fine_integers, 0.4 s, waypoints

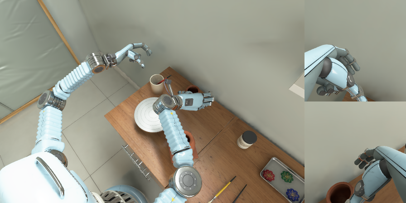R 758 81 968, 47 55 -69, 70 -71 -9, 108, tips 16 14 122, 25 163 123, 7 162 123, -12 164 118, -28 161 98. L 676 348 1078, 41 -71 -58, -87 -50 0, 70, tips 16 -45 128, 26 -132 128, 7 -132 127, -9 -63 71, -21 -60 63. Camera 315 -187 1720, 29 43 -85, 75 -66 -8
75813,8053,96783,-24065,-9365,-9810,10800,1616,1443,12156,2456,16337,12258,684,16239,12306,-1153,16357,11791,-2782,16130,9751,67565,34772,107831,21116,-12274,10951,7049,1569,-4525,12812,2597,-13216,12773,713,-13233,12744,-943,-6304,7106,-2075,-6036,6254

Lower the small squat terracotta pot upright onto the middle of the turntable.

77911,10654,90900,-24013,-9351,-9836,10732,1622,1863,12547,2455,15731,12624,687,15968,12461,-1151,15849,12058,-2784,15788,10090,67594,34896,107815,21097,-12212,11018,7086,1573,-4610,12823,2594,-13236,12772,708,-13196,12741,-956,-6307,7130,-2021,-6028,6146
